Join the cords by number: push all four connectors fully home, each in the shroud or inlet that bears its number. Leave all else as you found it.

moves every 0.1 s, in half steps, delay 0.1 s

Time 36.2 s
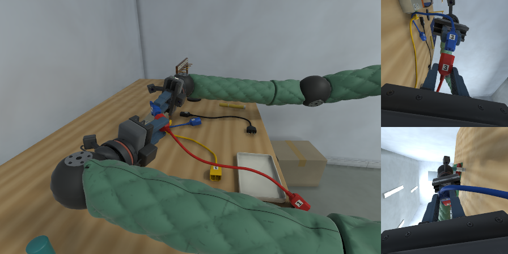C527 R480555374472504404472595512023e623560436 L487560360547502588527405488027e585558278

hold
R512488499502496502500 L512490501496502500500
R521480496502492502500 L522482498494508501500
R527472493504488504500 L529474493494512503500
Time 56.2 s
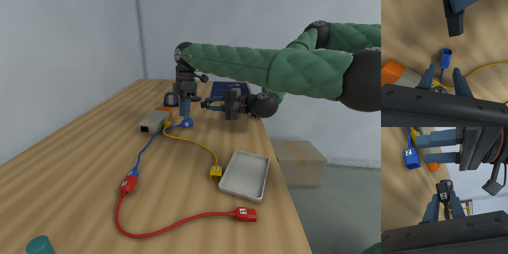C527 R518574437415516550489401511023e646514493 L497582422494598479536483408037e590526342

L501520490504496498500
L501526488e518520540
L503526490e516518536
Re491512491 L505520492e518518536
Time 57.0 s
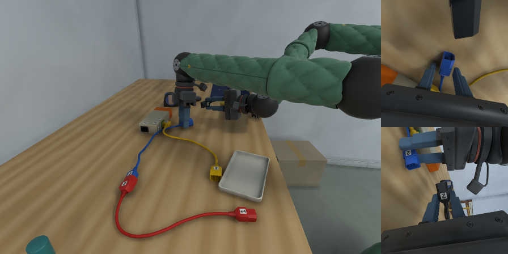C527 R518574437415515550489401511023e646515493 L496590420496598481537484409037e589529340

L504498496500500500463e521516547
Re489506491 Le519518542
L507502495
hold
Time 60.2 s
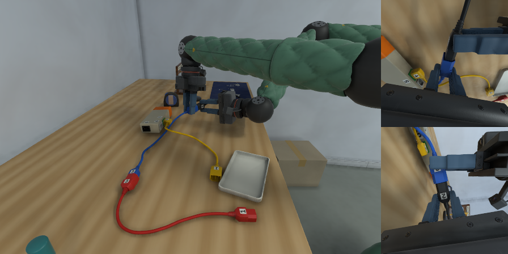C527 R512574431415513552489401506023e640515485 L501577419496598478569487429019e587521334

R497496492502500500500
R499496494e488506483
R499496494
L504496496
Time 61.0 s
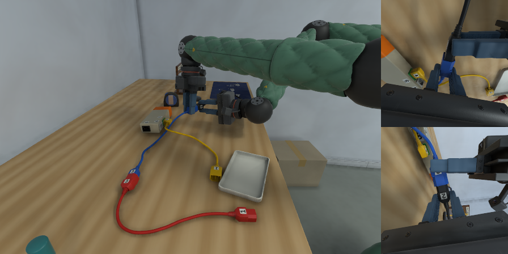C527 R511574430415512552489401506023e639514484 L501577419496597478570487429019e587521333

R491498487
R490498485
R488496485
R486496482
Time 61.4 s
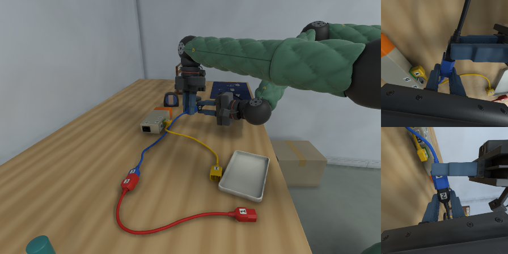C527 R510575428416512552489401506023e638515482 L501577418496597478570487429019e587521333

R486496482
R484496480
R482494480
R484494480
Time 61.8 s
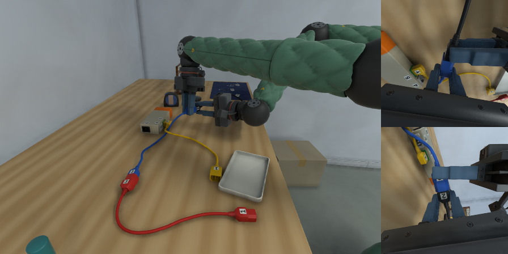C527 R508575427416512553489401506023e637516480 L500577418495597477570487430019e587521333

hold
L517496512502502498500
hold
hold
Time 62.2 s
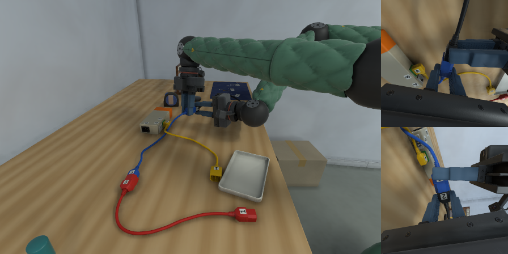C527 R507575426417512554489401506023e636516479 L500577417495597477570487429019e587521333

hold
hold
R493494489
R499494494
R504494498
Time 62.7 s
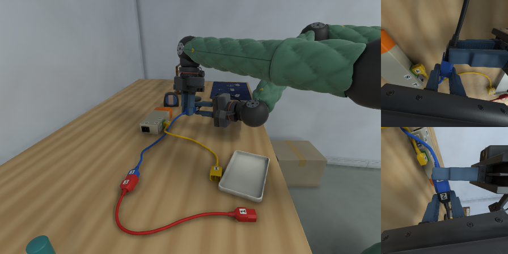C527 R508575426417513554489401506023e636516479 L500577417495597477570487429019e587521333

R508494503e500508502
R508494503e502504502
R508494503
R506496501
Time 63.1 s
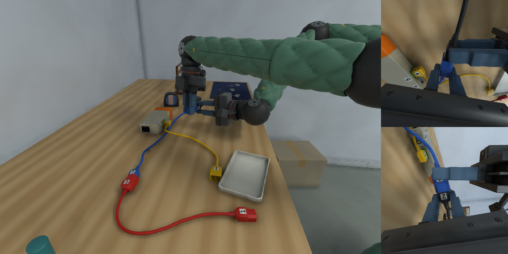C527 R509574428416513552489401505023e637515481 L501577419495597478570487429019e587521333

L502494496
R502496496
R501496494
hold
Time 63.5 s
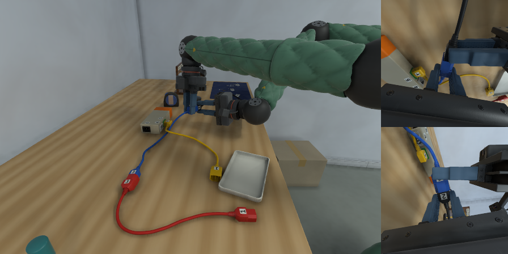C527 R509574428415513552489401505023e638515481 L502577419496597478569487429019e587521333

R500496496
hold
hold
R500496496500500500517
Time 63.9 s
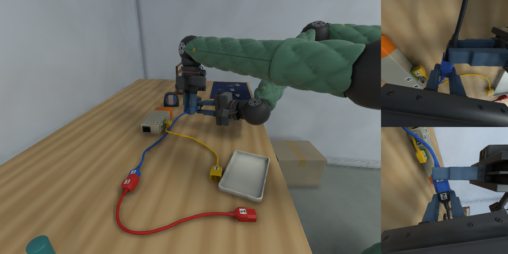C527 R509574428416513552489401506023e638515481 L501577419495597478569487429019e587521333

hold
hold
hold
hold
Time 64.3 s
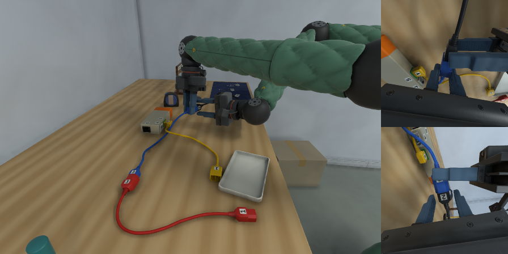C527 R509574428416513552489401506040e638515481 L501577419496598478569487429019e587522333

R511496493
R519494488
R530492481
R539490476e496502496
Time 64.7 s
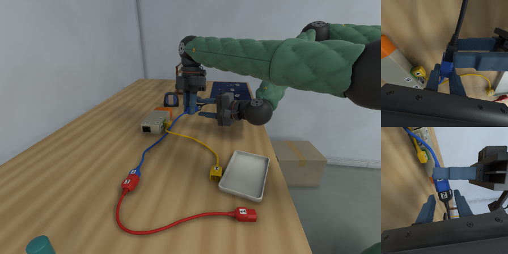C527 R511574427416513552489401506040e638515482 L501577419496598478569487429019e587522333

R541482476 L501508490503498506500
R539474478 L496524481507494513500e494518483
R530472483 L493544475506494517500
R519470490 L492552477506494517500
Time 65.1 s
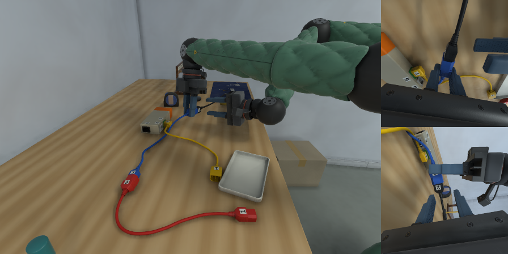C527 R520570421415513552489401506040e639511483 L501581417490598481572494430019e584523325

R510480497 L496550483505496513500
L499536490504498504520
L502518496
L502504498
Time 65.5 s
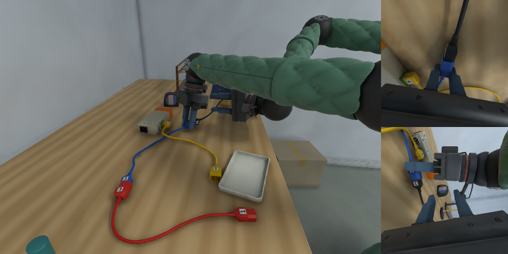C527 R522567421416513552489401506040e640510484 L500590414484597483573500432027e583527320

hold
hold
L504482498
L506464501
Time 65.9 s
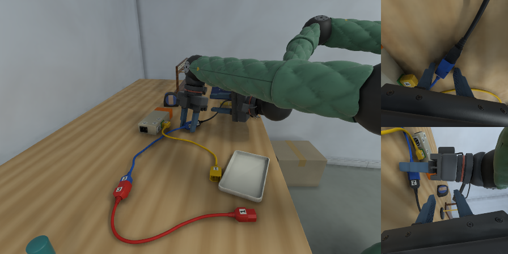C527 R522567421416513552489401506040e640510484 L500591414484597483573500432039e583527320

R502496498 L506452503
Re493512491 L508452503e505486527
L506466501
L502482498
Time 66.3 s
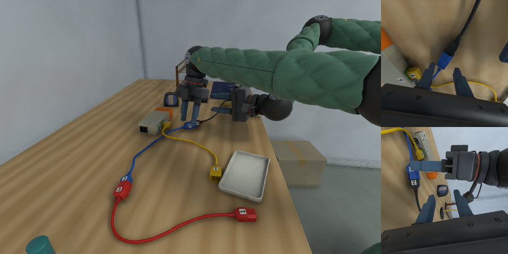C527 R522567421416513552489401506040e640510484 L500582415484597483573500432039e583522320

hold
hold
hold
hold
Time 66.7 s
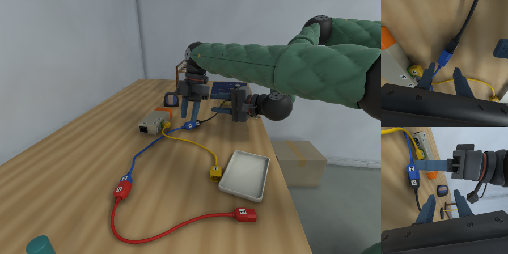C527 R521567421416513552489401506040e640510484 L500581415484597483573500432039e583522320

R502496498
hold
L502496496
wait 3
R494498497507496495505 L494496499508494499500
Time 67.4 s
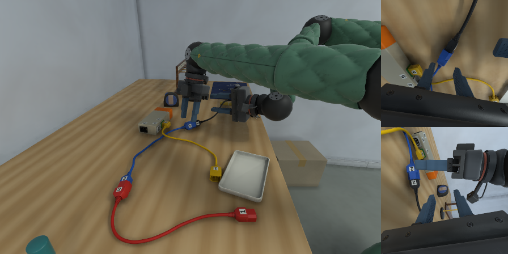C527 R522567421416513552489401506040e640510484 L500581415484597483573500432039e583522320

R484500496515490490500 L486494500514486498500
R476500495522486484500 L478492498521478494500
R473500493524484481500 L474490501525476495500
R473500493525482479500e490476479 L470490499525474495500
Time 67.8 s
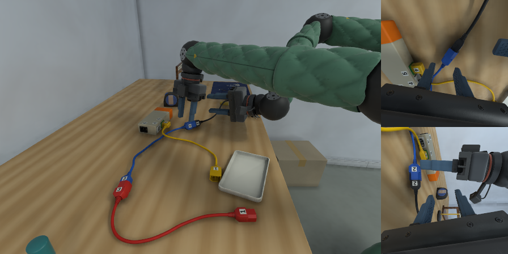C527 R517568421413514547480402492045e640505482 L496581415489599493581505442039e583524319

R471502493525482479500 L470490501527474493500
R470500495527482479500 L470490501527474493500
R472504495527482479500 L470490501527474495500
R472502495527482479500 L470488501527474495500
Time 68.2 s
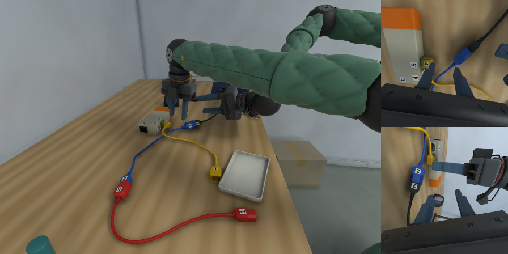C527 R511570419410520539467410470045e639498479 L489579416493599511591510460039e583527319

R472504495525484479500 L470488501527474495500
R473502493525482479500e488510485 L470490501527474493500
R472502495525482479500e489516489 L472492501527474493500
R472506497525482479500 L470490501527474495500
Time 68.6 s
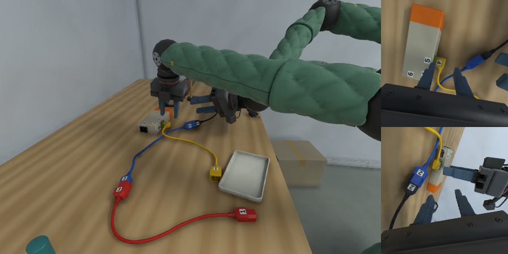C527 R505570418409527532460422452045e638495477 L483578416495596527597511478039e583529318

R472502495526482481500e484510478 L470490501527474495500
R474502495526482481500e486520484 L470490499527474495500
R474506497525482479500e482516478 L470494499527474493500
R472504497525484479500e482520478 L470494501525474493500
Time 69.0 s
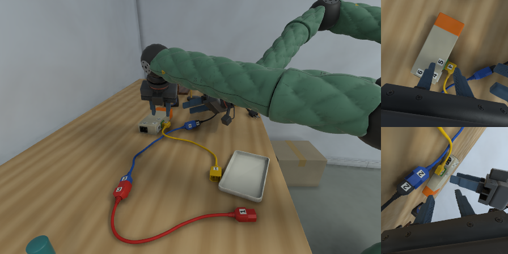C527 R498572418410536526457440433045e637495474 L475576417492590544600509500039e583533317

R474504495527482479500e481518474 L470492501525474495500
R474506495527482479500e479516468 L476494499523478496500
R474500495524482481500e479522472 L484496496516482498500
R476502497525484479500e478518465 L494494497510490499500
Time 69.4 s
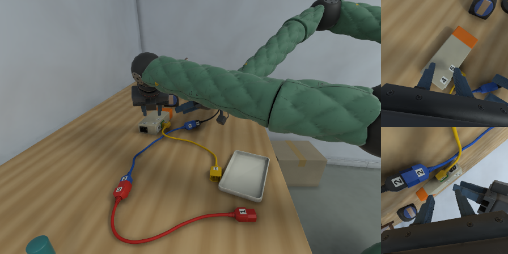C527 R492574417414545523459462417045e635494470 L467576417487581557598502519039e583536317

R476504499527484479500e476524463
R474502497527482479500e474532463
R476506499525482479500e472528459
R478500498520484484500e475520457
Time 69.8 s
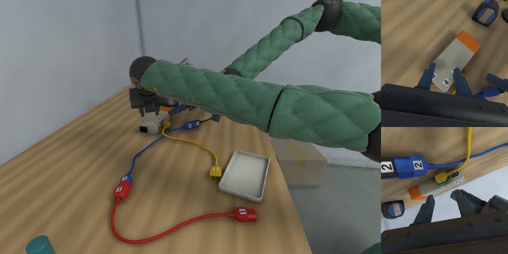C527 R485576417420556521467488406045e631496464 L466576417485578560597500524039e583537316

R484498498517488488500e479528468
R494498499511494493500e484534480
hold
hold
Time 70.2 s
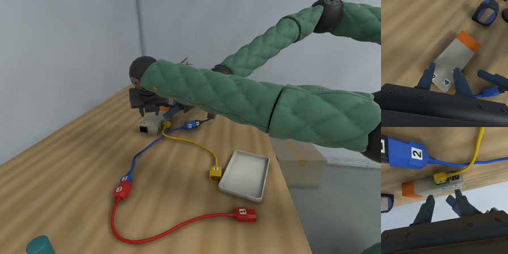C527 R482576416423560522473500404045e630496461 L466576417485578560597500524039e583537316

hold
hold
hold
R504498502 L506494501
R504500502
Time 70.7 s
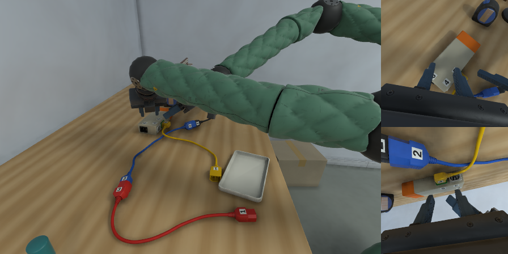C527 R482576416423560522473500404045e630497461 L466576417485578560597500524039e583537317

hold
hold
hold
R500504502 L508510497498498500500
R496512504500498498500 L506524499
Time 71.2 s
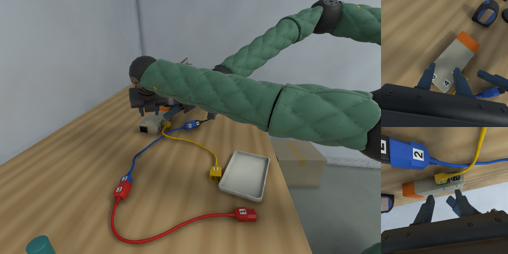C527 R482577417423560522473500404045e630497461 L466576417485578560597500524039e583537317

R494518503 L506522499500498500500
R492516503 L508512499
R494516501 L508508497
R494514503 L508508497
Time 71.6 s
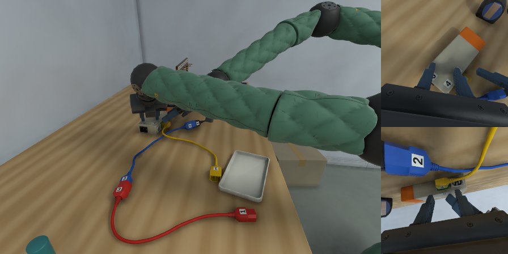C527 R480581417423561521474500403045e629500460 L465581417485579560597500525039e583539317

R496516504 L508512497
R496514504 L508518497
R496512502 L508522499
R496508502 L508526499
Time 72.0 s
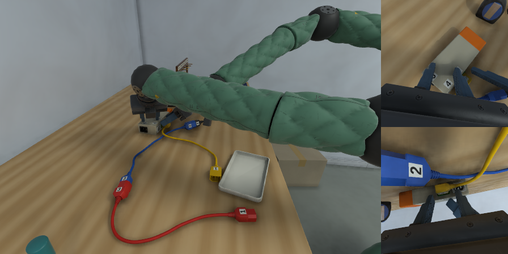C527 R478584418423560521474500403045e627503459 L465581417484578560597500525039e583540318

L508528499
R500502500
R500500500
R500498500500500500460
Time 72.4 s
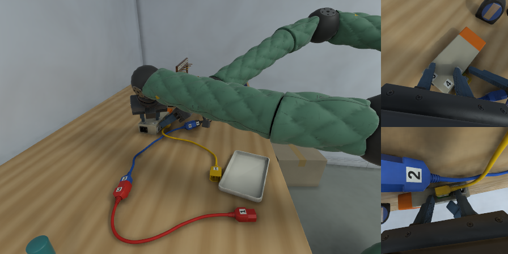C527 R478586418423560521474500403045e627505458 L465581417484578561597500525039e583540318

R502498500500500500460 L508528497
R502498500500500500460
hold
R502498500500500500472
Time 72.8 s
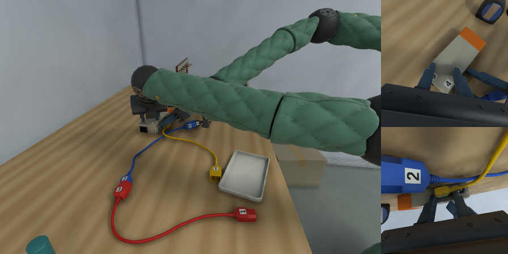C527 R478586418423560521474500403027e627505458 L465581417484577561597500525039e583540318

L508528499
hold
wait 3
R508498497
R517498496
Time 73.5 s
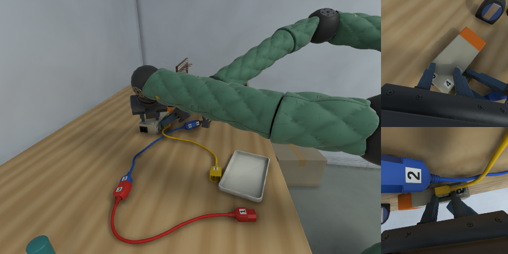C527 R478586418423560521474500404027e627505458 L465581417484578561597500525039e584540318

R525498493
R533498490
R538498488e504496504
R536498486e502498502 L502528498
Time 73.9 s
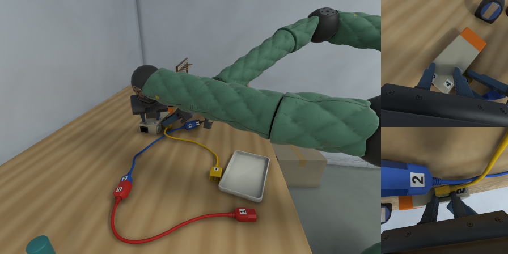C527 R480586417422559522474500404027e628505460 L466581417485578561597500524039e583540318

R517496476e492508485
R496500463e482516464
R490500459
R491498469
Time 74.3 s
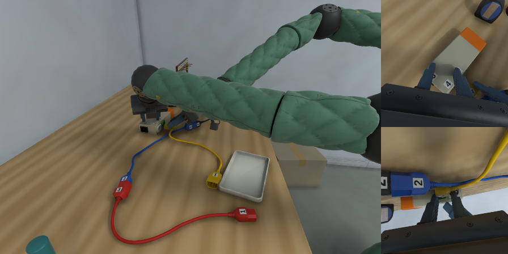C527 R484586412423560521474500403027e627502458 L466581417485578561597500524039e584540319

R496496483 L504528498
R498496496
hold
hold
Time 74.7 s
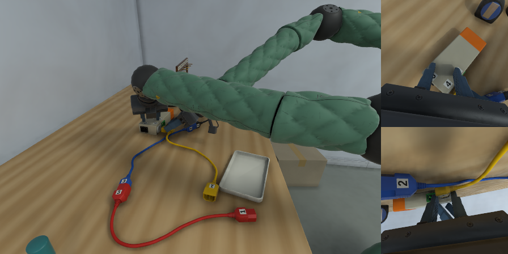C527 R482586407423560521474501404027e626503455 L466581417485578561597500524039e584540319

R498498502498502500500
R494498501
R492498503498504500500
R492498503
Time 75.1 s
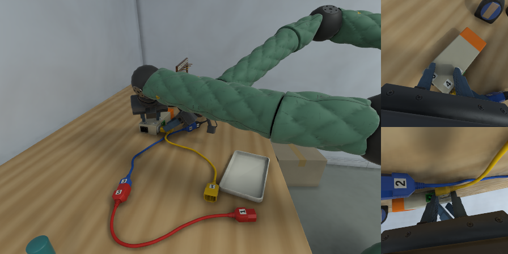C527 R481585408424561522472500404027e625504454 L466581417485578561597500524039e584540318

R492498503
R492498503
R494498503
R496498504
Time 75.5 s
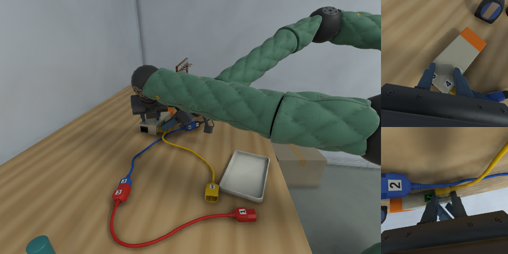C527 R479586408424561522472499404027e625505453 L466581417485578561597500524039e584540318

hold
hold
R496498504
R489498505
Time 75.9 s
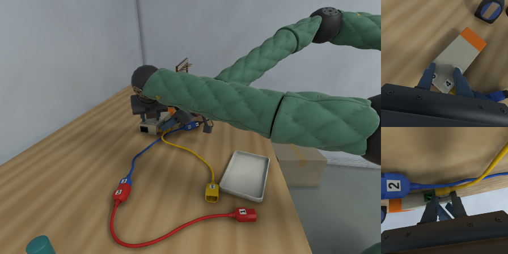C527 R478586408424561522472499404027e625505453 L466581417485578561597500524039e584540319

R485498506
R481498508
R481498508500500502500
R477498509 L506528499
